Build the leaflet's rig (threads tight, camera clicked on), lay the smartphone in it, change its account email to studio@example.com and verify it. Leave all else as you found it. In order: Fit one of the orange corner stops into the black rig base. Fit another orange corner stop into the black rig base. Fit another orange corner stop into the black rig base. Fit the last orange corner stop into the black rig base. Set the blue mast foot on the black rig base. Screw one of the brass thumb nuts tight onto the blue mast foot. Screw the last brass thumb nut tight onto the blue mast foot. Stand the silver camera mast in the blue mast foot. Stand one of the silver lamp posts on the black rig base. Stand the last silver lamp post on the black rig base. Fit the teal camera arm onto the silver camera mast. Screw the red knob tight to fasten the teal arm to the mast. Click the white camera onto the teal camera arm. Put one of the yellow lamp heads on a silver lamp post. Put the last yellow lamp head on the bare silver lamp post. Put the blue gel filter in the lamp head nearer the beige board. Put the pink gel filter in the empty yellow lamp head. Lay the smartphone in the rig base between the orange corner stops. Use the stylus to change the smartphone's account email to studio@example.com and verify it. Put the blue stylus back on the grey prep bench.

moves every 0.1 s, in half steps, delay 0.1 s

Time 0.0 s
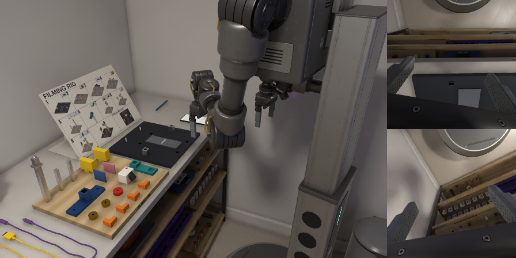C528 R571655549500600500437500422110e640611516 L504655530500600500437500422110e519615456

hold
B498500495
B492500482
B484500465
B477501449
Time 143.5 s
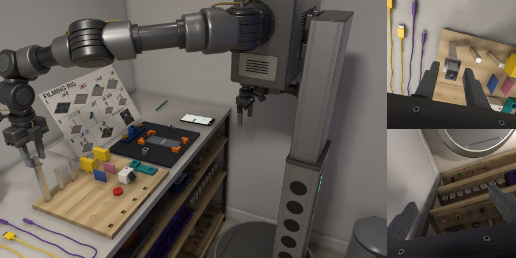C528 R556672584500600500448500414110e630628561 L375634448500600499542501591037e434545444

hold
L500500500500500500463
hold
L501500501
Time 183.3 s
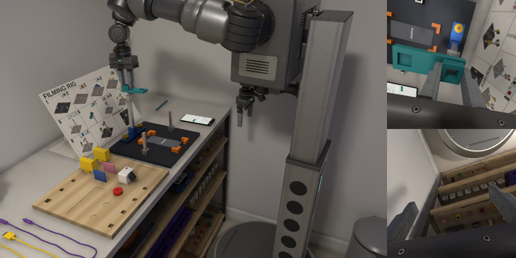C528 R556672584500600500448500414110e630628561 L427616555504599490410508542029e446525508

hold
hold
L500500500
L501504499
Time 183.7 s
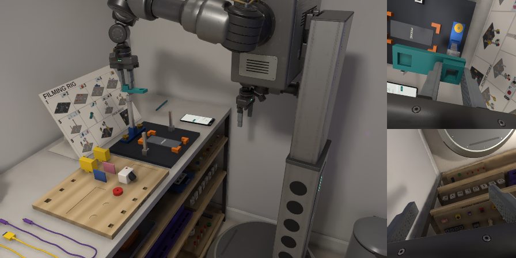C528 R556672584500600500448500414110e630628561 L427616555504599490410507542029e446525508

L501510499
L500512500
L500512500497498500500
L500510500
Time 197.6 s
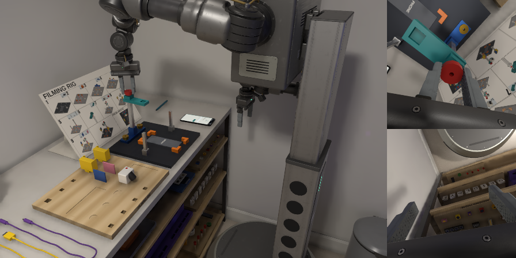C528 R556672584500600500448500414110e630628561 L428621554500600500400500506031e443523500

L503500500500616497500e499504499
L503500500500614497500e499504499
L503500500500616497500e499504499
L503500500500616497500
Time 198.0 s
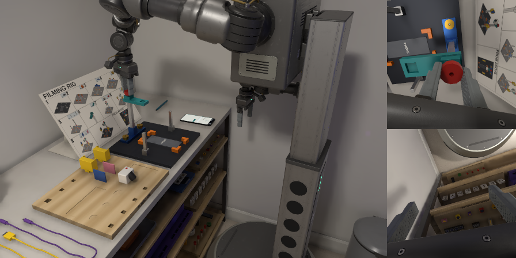C528 R556672584500600500448500414110e630628561 L428621554499600500439500579031e443523501

L503500500500616497500e499502499
L503500500500616497500e497506497
L503500500499614496500e500502500
L503500500499616496500e500502500
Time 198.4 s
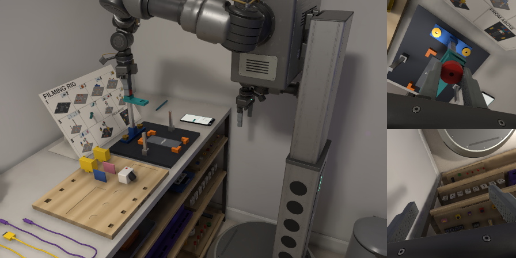C528 R556672584500600500448500414110e630628561 L428621554499600500519500598031e443523501

L503500500500616497500e500504503
L504500499500616497500e500500500
L504500499500616497500e500500500
L503500500497616497500e500504500
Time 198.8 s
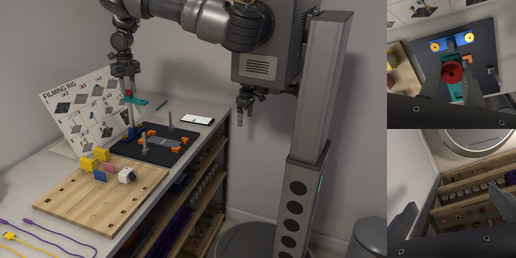C528 R556672584500600500448500414110e630628561 L428621554499600500587501550031e443522501

L503500500497616497500e500506503
L504500499499616499500e499502499
L503500497500616497500e500498500
L501500499497614497500e503496503
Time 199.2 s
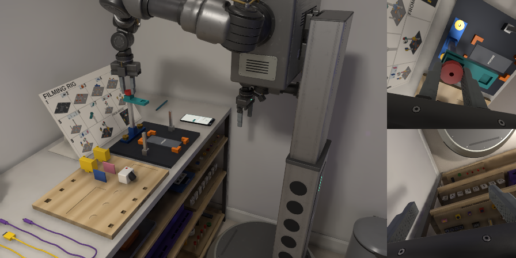C528 R556672584500600500448500414110e630628561 L428621554498600500595502468031e443523501

L501500499497616497500e501502504
L503500500499616499500
L503500497499600499512
L501500499499520499500
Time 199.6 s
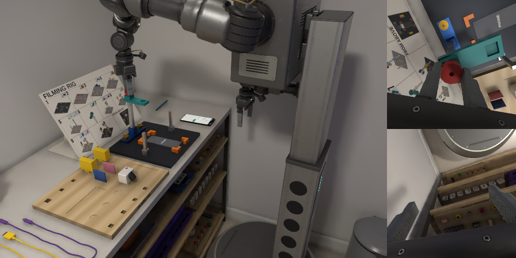C528 R556672584500600500448500414110e630628561 L428621554499600500539501408031e443522501

L501500499499434499500
L501500499500392497500
L500500497500384497500
L501502499500380497500
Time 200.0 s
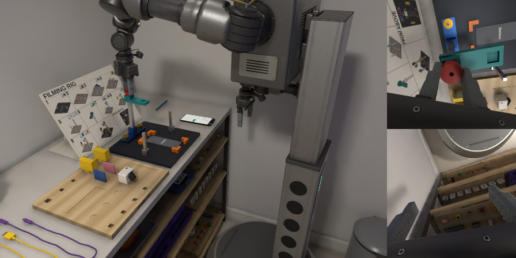C528 R556672584500600500448500414110e630628561 L428621554499600500575501434031e443523500

L501500499499380499500
L500500500499382499500
L500500500500382500500e496518496
L500500500500384500500e499506499
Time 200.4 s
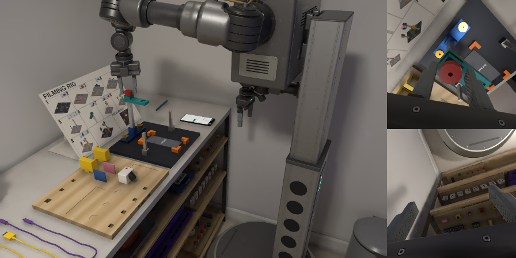C528 R556672584500600500448500414110e630628561 L428622554500600499599500515043e441530499

L500498500500384500500e500500500
L500500500500384500500e499506499
L501500499500382500500e500500500
L500500500500382500500
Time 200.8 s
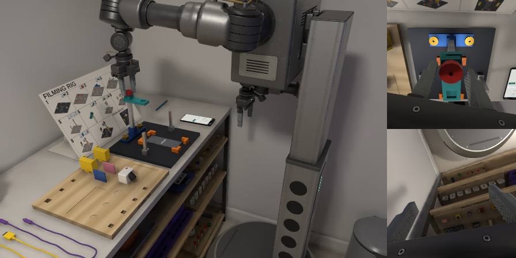C528 R556672584500600500448500414110e630628561 L428622554501600500553500585043e440531498

L500500500500382500500e500500500
L500502500500384500500e500500500
L500498500500384500500e500500500
L501500499500382500500e500500500
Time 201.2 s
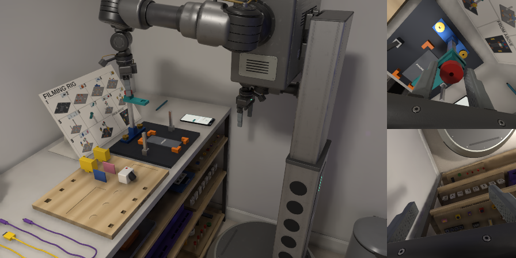C528 R556672584500600500448500414110e630628561 L428622554500600500470500595043e440531498

L501500499500384500500e500500500
L500500500500382500500e500500500
L500500500500382500500e501494501
L500500500500384500500
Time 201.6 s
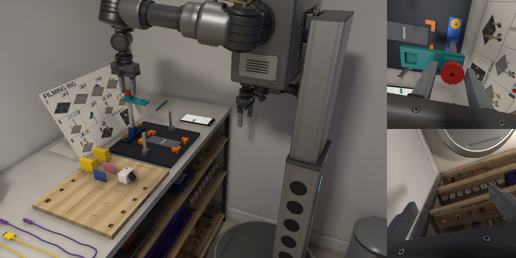C528 R556672584500600500448500414110e630628561 L428622554500600500408500539043e440531498

L500500500500382500500e500500500
L500500500500382500500e500500500
L500498500500382500500e501496501
L501500499501382499500
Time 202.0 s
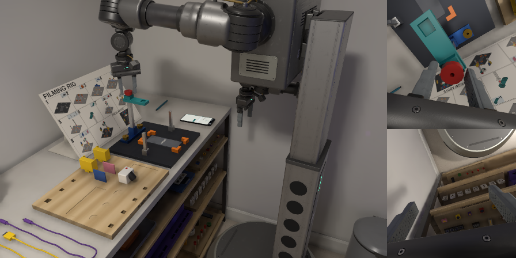C528 R556672584500600500448500414110e630628561 L428622554499600500411500455043e440531498

L500500500500400500460
L500500500500478500460e500500500
L500500500500566500460
L501498501500610500469
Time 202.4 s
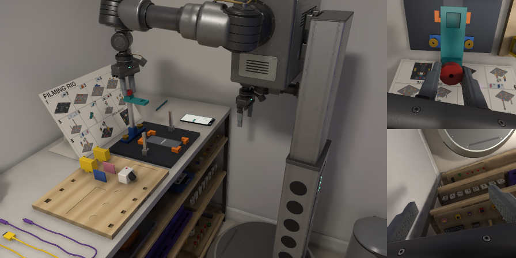C528 R556672584500600500448500414110e630628561 L428622554500600500435500424031e440533497

L501498501500618500500
L501498501500616500500e507472507
L501498501501616499500
L503500500501618499500e508470509
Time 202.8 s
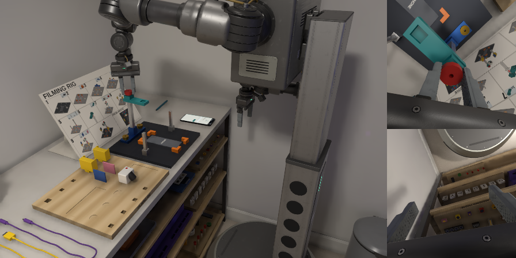C528 R556672584500600500448500414110e630628561 L428622554499600500400499499031e441528499

L503500500501618499500
L504500501500618497500e506486506
L504500501500618497500e500502500
L503500500500616497500e499504499
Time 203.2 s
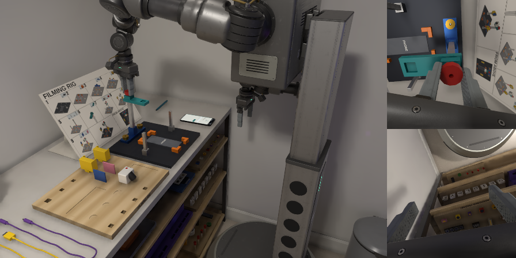C528 R556672584500600500448500414110e630628561 L428622554499600500434499575031e443522501

L503500500500618497500e500500500
L503500500500618497500e500504503
L504500499500618497500e497506497
L504500499499618499500e500500500
